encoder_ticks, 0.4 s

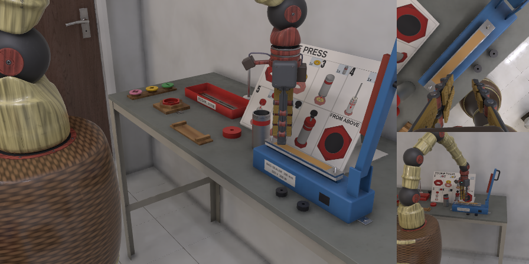R joints 22 15 32 91 0 41 18, 555 -210 964, 1 0 -100, -64 -77 0, 38. Torso joints 252. Base. Camera -62 -942 1385, 43 81 -40, 87 -49 -3
2298,2218,2411,3082,2051,2520,2248,38,252,0,0,2048

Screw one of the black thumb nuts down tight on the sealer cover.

2320,2208,2415,3095,2050,2517,2022,38,252,0,0,2048
